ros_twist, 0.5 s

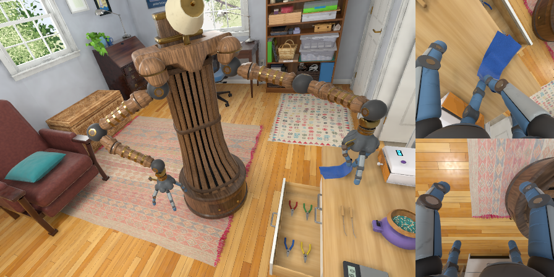R 291 -399 517, 0 0 -100, 0 100 0, 195, tips 0 -110 179, 109 0 179, 0 109 179, -109 0 179. L 860 433 848, -3 -4 -100, -67 -74 6, 0, tips 0 9 182, 116 0 177, 0 -8 183, -116 0 177. Camera 1330 -375 1632, -78 23 -58, 39 91 -16

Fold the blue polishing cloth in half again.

right_twist: {linear: {x: 0.000, y: 0.000, z: 0.000}, angular: {x: 0.00, y: 0.00, z: 0.00}}
right_gripper: {position: 0.195}
right_thumb: {thumb_x: 0.000, thumb_y: 0.000, thumb_z: 0.000}
right_index: {index_x: 0.000, index_y: 0.000, index_z: 0.000}
right_middle: {middle_x: 0.000, middle_y: 0.000, middle_z: 0.000}
right_ring: {ring_x: 0.000, ring_y: 0.000, ring_z: 0.000}
left_twist: {linear: {x: 0.015, y: 0.045, z: -0.039}, angular: {x: 0.06, y: -0.05, z: 0.10}}
left_gripper: {position: 0.000}
left_thumb: {thumb_x: 0.000, thumb_y: 0.000, thumb_z: 0.000}
left_index: {index_x: 0.000, index_y: 0.000, index_z: 0.000}
left_middle: {middle_x: 0.000, middle_y: 0.000, middle_z: 0.000}
left_ring: {ring_x: 0.000, ring_y: 0.000, ring_z: 0.000}
